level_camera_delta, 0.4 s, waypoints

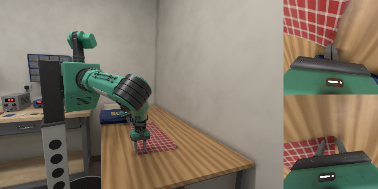R -7 452 742, -1 100 0, -96 -1 -28, 40. L -115 443 1191, 27 96 8, -92 28 -27, 3. Base. Camera 477, 0 15 99, 100 -1 0

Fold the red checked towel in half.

R499515499 L500500500500500500501 B500500500
